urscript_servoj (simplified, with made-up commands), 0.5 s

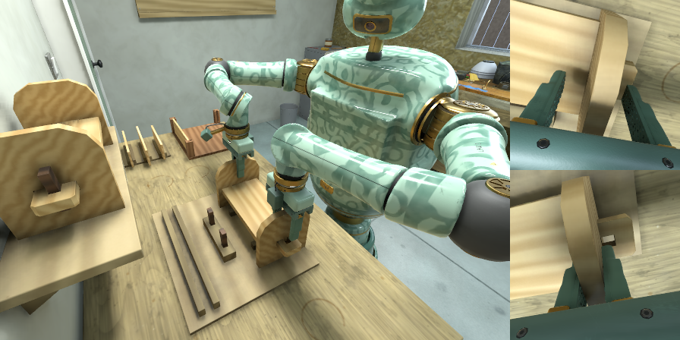R joints 101 37 -93 119 -122 105 50, 409 -122 118, 1 2 -100, -1 -100 -2, 16. L joints 102 37 -95 119 -122 104 48, 411 125 116, 1 0 -100, 2 100 0, 60. Torso joints 308. Base. Camera 682 455 555, -41 -72 -56, -87 50 0
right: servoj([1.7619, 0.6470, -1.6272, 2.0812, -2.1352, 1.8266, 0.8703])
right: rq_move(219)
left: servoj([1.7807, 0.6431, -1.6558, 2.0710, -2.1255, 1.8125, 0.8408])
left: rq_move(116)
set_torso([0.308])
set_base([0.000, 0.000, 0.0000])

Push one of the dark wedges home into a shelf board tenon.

right: servoj([1.7572, 0.6488, -1.6267, 2.0758, -2.1307, 1.8223, 0.8642])
right: rq_move(255)
left: servoj([1.9046, 0.6153, -1.6073, 2.0120, -2.0165, 1.9068, 0.6982])
set_base([0.000, 0.000, 0.0001])
